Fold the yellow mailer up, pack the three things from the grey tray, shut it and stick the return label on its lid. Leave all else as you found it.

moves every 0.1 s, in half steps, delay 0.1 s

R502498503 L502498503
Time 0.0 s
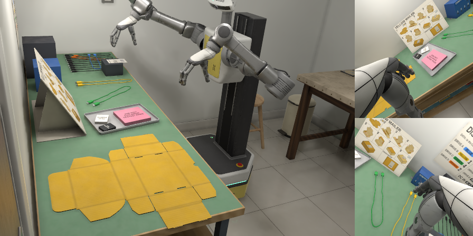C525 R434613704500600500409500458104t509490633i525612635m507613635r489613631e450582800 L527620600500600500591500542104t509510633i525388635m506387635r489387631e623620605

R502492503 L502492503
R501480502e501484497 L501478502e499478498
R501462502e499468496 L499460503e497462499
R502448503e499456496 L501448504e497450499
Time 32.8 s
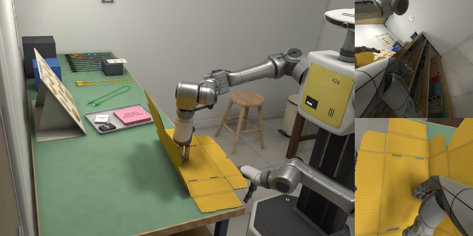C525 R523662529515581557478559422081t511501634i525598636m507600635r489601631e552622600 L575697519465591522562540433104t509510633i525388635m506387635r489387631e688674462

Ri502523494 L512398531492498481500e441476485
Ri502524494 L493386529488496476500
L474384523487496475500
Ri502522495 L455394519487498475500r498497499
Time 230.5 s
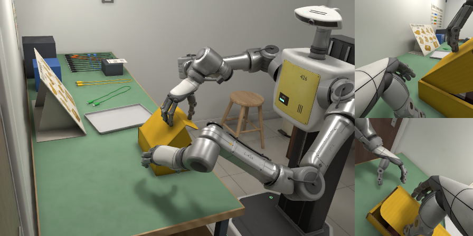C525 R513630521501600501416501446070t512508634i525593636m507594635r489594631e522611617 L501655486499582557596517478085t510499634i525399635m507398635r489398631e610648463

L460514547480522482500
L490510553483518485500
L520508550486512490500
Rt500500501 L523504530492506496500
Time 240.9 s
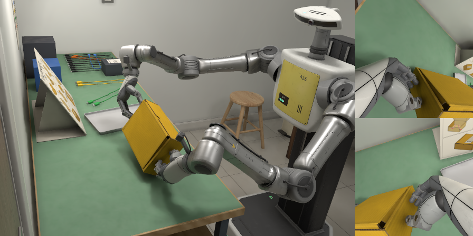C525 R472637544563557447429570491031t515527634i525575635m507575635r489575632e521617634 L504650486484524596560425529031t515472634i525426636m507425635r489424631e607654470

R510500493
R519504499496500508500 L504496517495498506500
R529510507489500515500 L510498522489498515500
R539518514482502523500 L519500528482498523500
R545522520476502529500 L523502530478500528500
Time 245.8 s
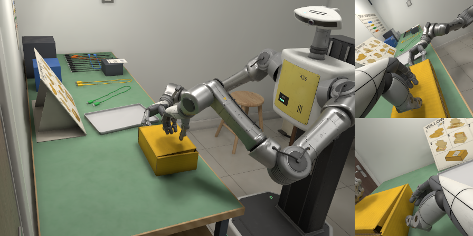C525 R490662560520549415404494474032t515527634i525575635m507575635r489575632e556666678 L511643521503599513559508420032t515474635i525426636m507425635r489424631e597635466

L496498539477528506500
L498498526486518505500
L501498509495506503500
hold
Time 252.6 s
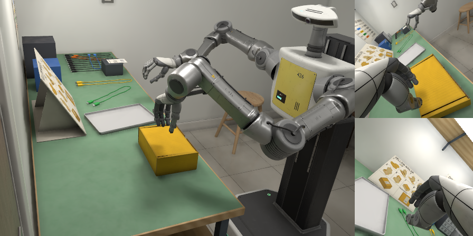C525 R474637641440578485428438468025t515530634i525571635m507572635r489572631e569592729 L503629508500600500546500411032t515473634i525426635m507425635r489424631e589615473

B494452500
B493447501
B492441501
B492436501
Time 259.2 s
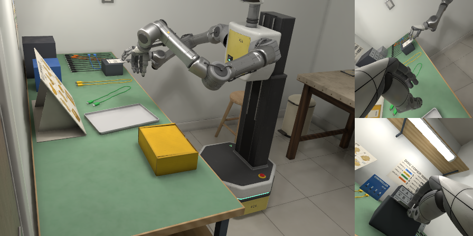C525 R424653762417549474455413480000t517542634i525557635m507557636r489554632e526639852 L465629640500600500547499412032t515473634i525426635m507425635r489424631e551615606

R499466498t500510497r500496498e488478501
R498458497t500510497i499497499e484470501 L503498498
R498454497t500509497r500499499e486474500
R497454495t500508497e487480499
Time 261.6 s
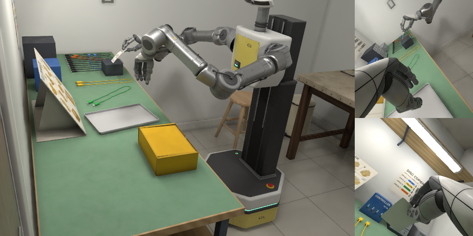C525 R430629733417550474454413480000t517543634i525557635m506555635r489553630e529622826 L473629612501600499547499412032t515473634i525426635m507425635r489424631e560615577

Rt498509497m500495498 B509569500
Rt498509496i499495498 B509571500
Rt498509496r500501501 B509574500
Rt498509497 B510575500
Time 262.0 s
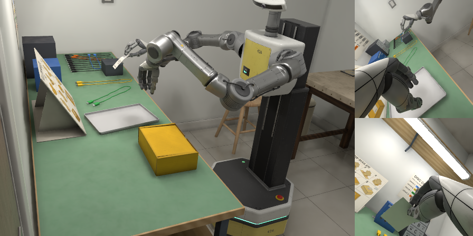C525 R438629706417550474454413480000t517544634i525557635m507555636r489554630e537622799 L481629584501600500547499412032t515473634i525426635m507425635r489424631e568615550

Rt498509497 B510574501
Rt498509497r500499500 B509574501
Rt497509497 B509571500
Rt497509497 B509569500
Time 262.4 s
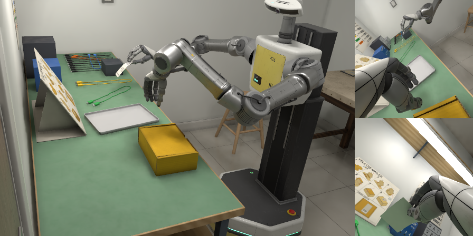C525 R447629675417550474454413480000t517543634i525557635m507555635r489555631e545622769 L490629553501600500547499412032t515473634i525426635m507425635r489424631e577615520

Rt497509497r500499500 B509566500
Rt497509497 B508562500
Rt497509497m499495497 B507557500
Rt497509497r500499500 B506551500
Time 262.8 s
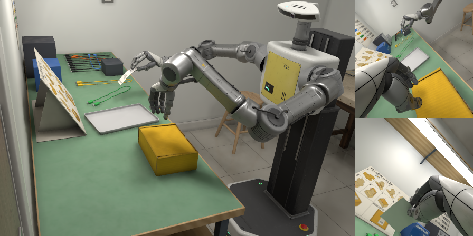C525 R455629648417550474454413480000t517543634i525557635m507555635r489554631e554622742 L498629527500600500547499412032t515473634i525426635m507425635r489424631e585615493

Rt497509497 B506546500
Rt497509497m500495497 B505538500
Rt497509497r500499500 B504531500
Rt497509497 B503523500
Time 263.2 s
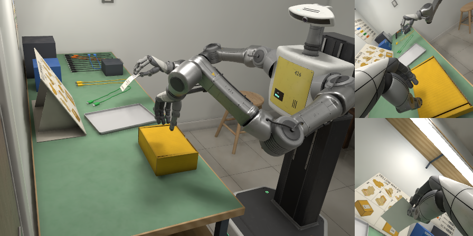C525 R461628629417550474454413480000t517543634i525557635m506554635r489553631e559622723 L504629508500600500547500412032t515473634i525426635m507425635r489424631e590615474

Rt496509497i499496499 B502516500
Rt496509497r500499500 B501508500
Rt496509497
Rt496509497
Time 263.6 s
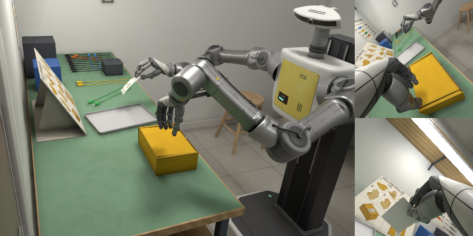C525 R463628622417550474454413480000t517543634i524557635m506554635r489552631e561622716 L506629501500600500547500412032t515473634i525426635m507425635r489424631e593615467

Rt496509497r500499499
Rt496509497
Rt496509497
Rt496509497
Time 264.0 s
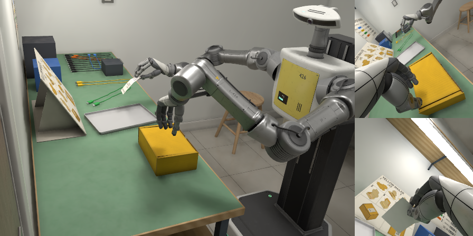C525 R463629623417550474454413480000t517543634i524557635m506554635r489551630e561622716 L506629501501600499547499412032t515473634i525426635m507425635r489424631e593615468

Rt496509497r500501500
Rt496509497
Rt496509497
Rt496509497
R508498487t496509497
R523498452t496509497r500501500 L498498501
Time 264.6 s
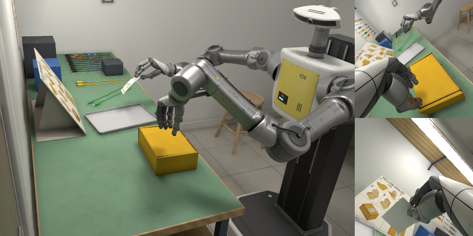C525 R463629623417550474454413480000t517543634i524557635m506554635r489552630e561622716 L506629501501600500547499412032t515473634i525426635m507425635r489424631e593615468

R539498419t496509497e459538455 L495498503
R546500402500502500500t496509497e450546442 L492498503
R548498401t496509497e449550433 L494498502
R548498404t496509497r500501501e451554427 L495498503
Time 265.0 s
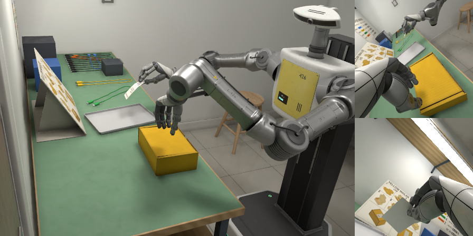C525 R470629607417550474454413480000t517543634i524557635m506554635r489552630e555629709 L504629502501600500547499412032t515473634i525426635m507425635r489424631e591615469

R548498404t496509497e453554418 L496498505
R548500404t496509497e456552412 L493498505
R546500402500502500500t496509497r500499500e457550403 L493498505500502500500
R545500403t496509497e460548396 L493498505
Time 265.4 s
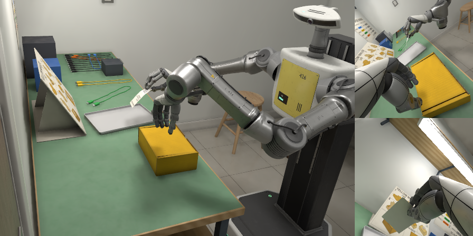C525 R480629587417550475454413480000t517543634i524557635m506554635r489554631e545640693 L502629503501600500547499412032t515473634i525426635m507425635r489424631e590614470

R546498402t496509497e465544393 L493496505
R548500404t496509497e472538393 L495498503
R548498404t496509497r500499500e478534388 L495498503
R548500404t496509497e483528388 L495498503
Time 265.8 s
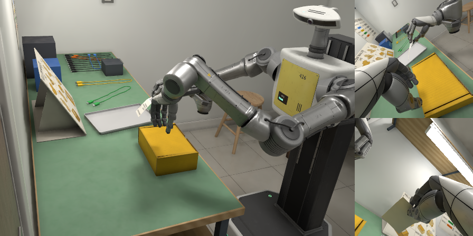C525 R489630566417550476454413481000t517543634i524557635m506554635r489552631e538649671 L500629504501600500547499411032t515473634i525426635m507425635r489424631e588613472

R545500403502500499500t496509497e489524386 L493496505
R546500405500502500500t496509497e493518385 L493498505
R546498405t496509497r500499500e499514386 L495498506
R548500404t496509497e504510390 L495496506
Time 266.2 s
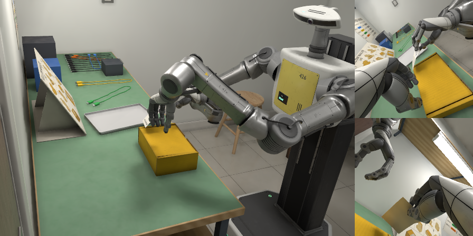C525 R498630546416550477454413481000t517543634i524557635m506554635r489552631e535654647 L499629505501600500547499411032t515473634i525426635m507425635r489424631e587612473

R541498415t496509497m500496498e509504404 L495496506499502503500
R525498451t496509497
Rt496509497r500499500 L501498502500500500500
R502500503500500500500t496509497
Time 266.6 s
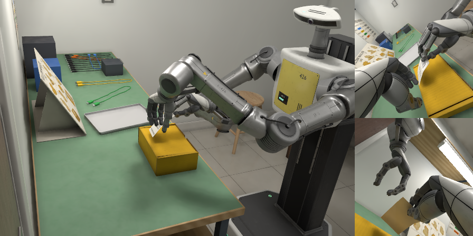C525 R504630532416550477454413481000t517543634i524557635m507554635r489551631e537656629 L497629505500600500546500411032t515473634i525426635m507425635r489424631e586611475

Rt496509497
Rt496509497
Rt496509497
Rt496509497
R501498504t496509497
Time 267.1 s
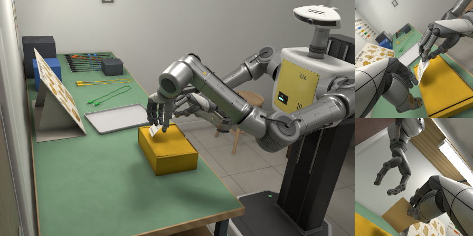C525 R504630532416550477454413481000t517543634i524557635m507554635r489550631e537656629 L497628505500600500546500411032t515473634i525426635m507425635r489424631e586611475

Rt496509497
Rt496509497i500496498
Rt496509497
Rt496509497
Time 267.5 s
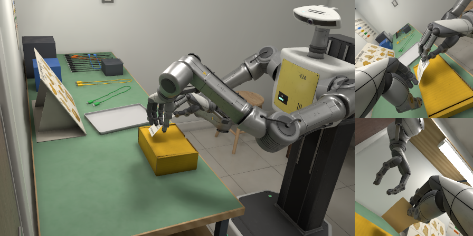C525 R504630533416550477454413481000t517543634i524557635m507554635r489550631e537656629 L497628505500600500546500411032t515473634i525426635m507425635r489424631e586611475

Rt496509497 L501498502
R500506500t496509497 L497508517
R497518499t496509497 L489522537
R494524499t496509497 L484534550
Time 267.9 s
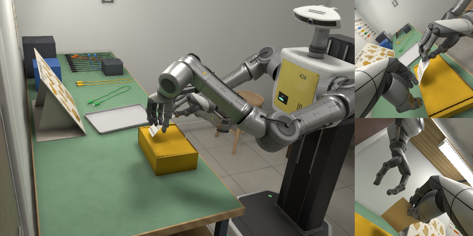C525 R504631533416550477454413481000t517543634i525557635m507555635r489550631e537656629 L497629506500600500546500411032t515473634i525426635m507425635r489424631e585611475

R494526499t496509497 L482534554
R504530502t496509497 L483534553
R517538507t496509497e511516512 L485532552
R521540510t496509497 L484534550
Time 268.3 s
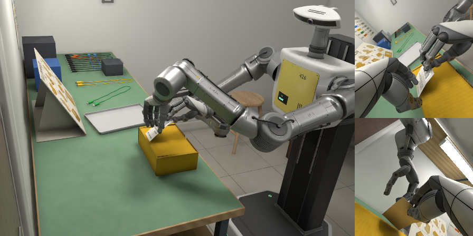C525 R503637532416550477454413481000t517543634i525557635m507555635r489550631e539659631 L493636517501600500546499411032t515473634i525426635m507425635r489424631e582615481

R518540509t496509497 L484534550
R513530505t496509497 L489532537
R509518503t496509497 L498528518
R506508501t496509497i499496499 L504524502
